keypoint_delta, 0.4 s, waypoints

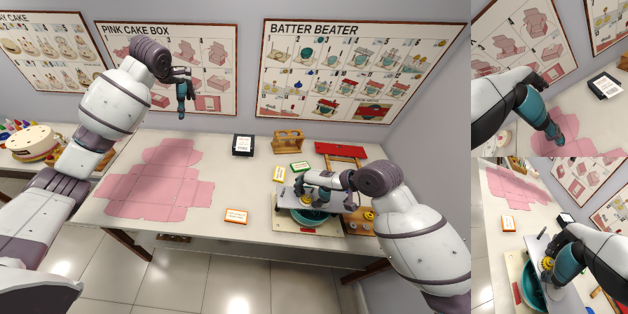R 267 595 353, -2 100 -1, -62 0 78, 41, tips 21 27 153, 33 88 155, 9 88 154. L -199 399 664, 0 100 0, -12 0 -99, 119, tips 21 13 152, 30 -130 154, 6 -130 154. Base. Camera 748, 0 73 68, 100 0 0

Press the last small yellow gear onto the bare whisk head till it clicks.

R502463500503500496498500503t500499500i500500500m499500500 L500501500 B500500500
